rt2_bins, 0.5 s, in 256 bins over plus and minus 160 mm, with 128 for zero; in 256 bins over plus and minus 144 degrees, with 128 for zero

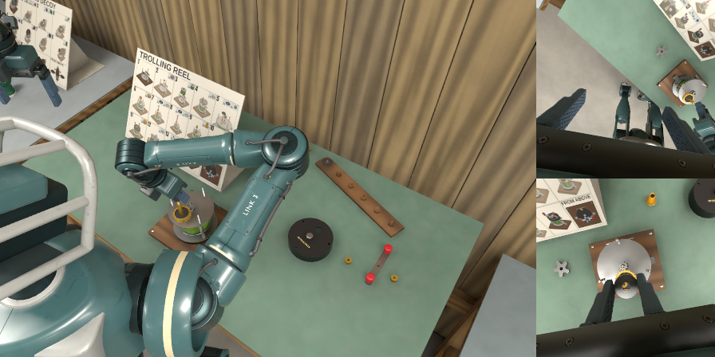R 369 -96 197, 30 -18 -94, -49 -87 0, 33. L 438 209 415, -1 0 -100, 0 -100 0, 110. Base. Camera -223 -403 990, 64 9 -77, 11 -99 -3

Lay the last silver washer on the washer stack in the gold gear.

0 126 132 124 128 128 128 202 128 128 128 128 128 128 0 128 128 128
